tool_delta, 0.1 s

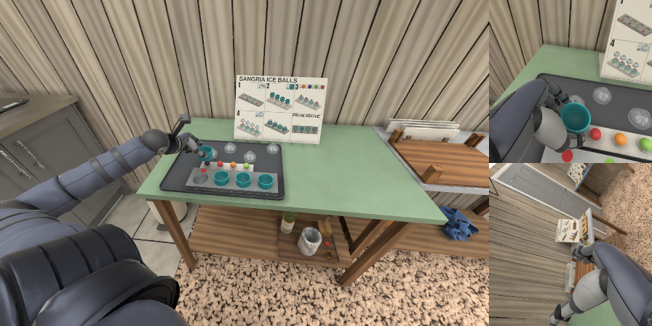R 503 21 23, 13 -7 99, 95 29 -10, 96, tips 15 -12 123, 21 106 124, 4 106 125, -13 107 122, -28 104 102. L -157 426 568, 60 77 23, 36 1 -93, 33, tips 15 -13 124, 15 -77 125, 6 -45 63, -10 -42 57, -22 -42 51. Base. Head 34 41. Camera 516, 0 65 76, 100 0 0

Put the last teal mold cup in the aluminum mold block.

R500500499500500500500t500500500i500500500r500500500 L483545486499496499485t501484498i502515497m500500500r499499499l501501501 B500500500
